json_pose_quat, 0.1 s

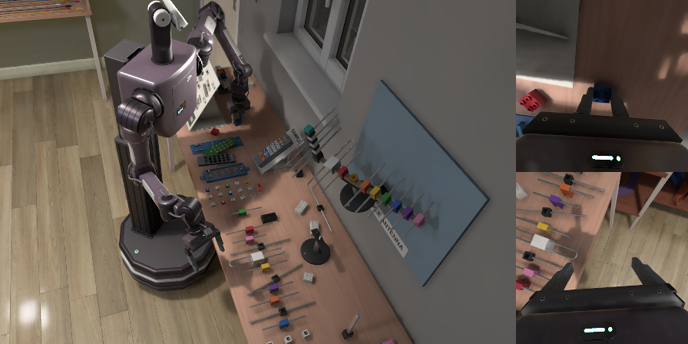R 436 -399 109, 45 -19 -88, -39 -92 0, 110. L 185 429 22, 0 0 -100, 67 74 0, 30. Base. Camera 797 -1141 1448, -20 66 -73, 92 37 9
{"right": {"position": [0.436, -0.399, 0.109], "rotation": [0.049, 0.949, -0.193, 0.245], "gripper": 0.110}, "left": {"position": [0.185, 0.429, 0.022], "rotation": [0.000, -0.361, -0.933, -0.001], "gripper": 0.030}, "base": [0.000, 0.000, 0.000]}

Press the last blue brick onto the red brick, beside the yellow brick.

{"left": {"gripper": 0.020}}
